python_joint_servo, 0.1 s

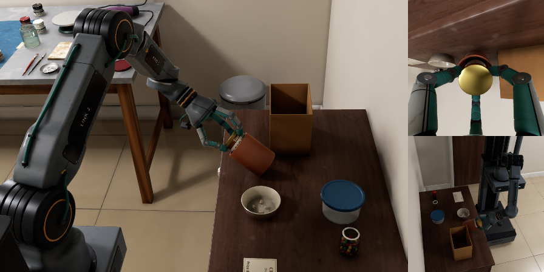R joints 16 53 91 -83 73 58, 522 -337 101, -27 -74 -62, 70 -59 39, 54, tips 0 -37 146, 31 17 146, -29 17 146. Torso joints 520. Camera -516 -436 921, 78 13 -61, 11 -99 -8
arm.servo_j([0.280, 0.930, 1.585, -1.442, 1.274, 1.017])
arm.gripper.move(0.054)
arm.move_thumb(0.000, -0.037, 0.146)
arm.move_index(0.031, 0.017, 0.146)
arm.move_middle(-0.029, 0.017, 0.146)
torso.move(0.520)

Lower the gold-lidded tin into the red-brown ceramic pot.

arm.servo_j([0.196, 1.059, 1.531, -1.621, 1.488, 1.092])
arm.gripper.move(0.039)
arm.move_thumb(0.000, -0.010, 0.136)
arm.move_index(0.000, -0.004, 0.129)
arm.move_middle(-0.001, -0.003, 0.131)
